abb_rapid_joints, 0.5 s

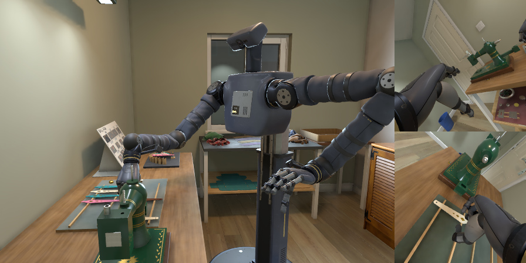R joints 44 7 -36 67 48 -70 -32, 618 -14 71, -2 -1 -100, 50 87 -2, 20, tips 16 22 106, 17 72 108, 7 44 74, -10 40 66, -22 40 59. L joints -13 98 -66 132 -77 -77 145, 337 379 152, 72 0 -70, -70 0 -72, 96, tips 15 12 123, 21 -106 124, 4 -106 125, -13 -107 122, -28 -104 102. Torso joints 710. Base. Camera 900 829 459, -54 -83 -16, -83 55 -1
T_ROB_R: MoveAbsJ [44.1,7.1,-35.8,66.9,48.1,-70.4,-31.7], vmax, fine, tool0;
T_ROB_R: g_MoveTo 20.3;
T_ROB_R: Set_thumb [16.4,22.3,106.2];
T_ROB_R: Set_index [16.9,71.5,107.6];
T_ROB_R: Set_middle [6.7,43.5,74.2];
T_ROB_R: Set_ring [-9.6,40.1,65.7];
T_ROB_R: Set_little [-21.8,39.6,59.2];
T_ROB_L: MoveAbsJ [-13.5,98.1,-65.7,132.1,-77.0,-77.4,144.5], vmax, fine, tool0;
T_ROB_L: g_MoveTo 96.0;
T_ROB_L: Set_thumb [15.1,12.0,123.1];
T_ROB_L: Set_index [21.1,-105.7,124.2];
T_ROB_L: Set_middle [4.0,-106.2,125.3];
T_ROB_L: Set_ring [-12.5,-106.9,121.6];
T_ROB_L: Set_little [-28.1,-104.4,102.2];
Set_torso [710.3];
Set_base [0.0,0.0,0.0];

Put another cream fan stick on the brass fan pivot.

T_ROB_R: MoveAbsJ [47.0,1.3,-37.0,54.0,47.0,-63.4,-35.6], vmax, fine, tool0;
T_ROB_R: g_MoveTo 20.2;
T_ROB_R: Set_thumb [16.5,22.4,106.2];
T_ROB_R: Set_index [16.9,71.6,107.5];
T_ROB_R: Set_middle [6.7,43.5,74.3];
T_ROB_R: Set_ring [-9.6,40.1,65.8];
T_ROB_R: Set_little [-20.8,38.6,59.2];
T_ROB_L: MoveAbsJ [-13.5,98.2,-65.7,132.2,-77.0,-77.4,144.6], vmax, fine, tool0;
